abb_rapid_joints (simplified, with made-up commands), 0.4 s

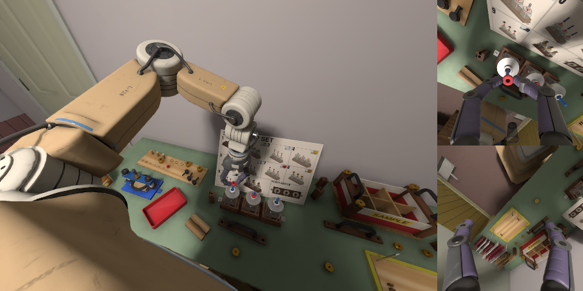R joints 157 46 -124 129 -78 44 104, 282 -316 356, 0 0 -100, 50 87 0, 126, tips 0 -74 146, 0 74 147. L joints 108 24 -113 108 -69 10 -46, 371 193 159, 0 0 -100, 78 -63 0, 15, tips 0 12 146, 0 -20 146. Torso joints 466. Base. Head 38 42. Camera 90 50 623, 59 45 -67, 61 -79 0
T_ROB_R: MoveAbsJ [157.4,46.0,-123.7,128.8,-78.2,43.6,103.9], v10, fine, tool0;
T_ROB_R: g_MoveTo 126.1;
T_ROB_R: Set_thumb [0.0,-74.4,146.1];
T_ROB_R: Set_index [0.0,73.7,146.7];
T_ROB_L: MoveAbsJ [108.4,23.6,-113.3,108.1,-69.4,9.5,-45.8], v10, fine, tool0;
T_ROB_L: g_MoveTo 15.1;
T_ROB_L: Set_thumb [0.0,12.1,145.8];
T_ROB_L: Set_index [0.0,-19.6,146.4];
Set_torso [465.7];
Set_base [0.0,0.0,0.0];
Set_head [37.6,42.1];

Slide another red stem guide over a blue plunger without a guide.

T_ROB_R: Set_index [0.0,73.6,146.8];
T_ROB_L: MoveAbsJ [105.1,23.0,-114.7,106.8,-67.8,6.2,-46.5], v80, fine, tool0;
T_ROB_L: g_MoveTo 0.0;
T_ROB_L: Set_thumb [0.0,5.9,143.5];
T_ROB_L: Set_index [0.0,-10.1,144.0];
